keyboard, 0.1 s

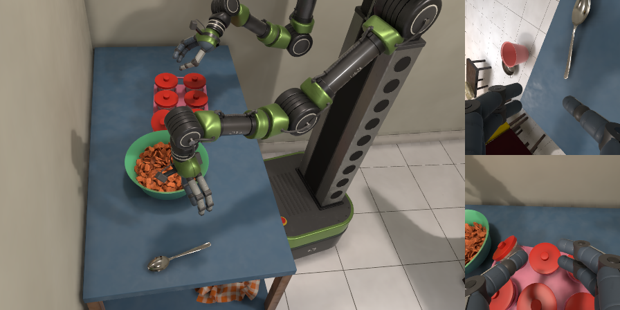R -83 838 1146, -72 64 -28, -36 0 93, 35, tips 0 -27 145, 12 26 146, -12 26 147. L 9 890 610, 35 81 -46, -43 58 69, 49, tips 0 33 145, 12 -33 147, -12 -32 147. Base. Camera 1839, 8 75 66, 99 -11 0

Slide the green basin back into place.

L> a5 f4 w1 k2 e6 j1 x10
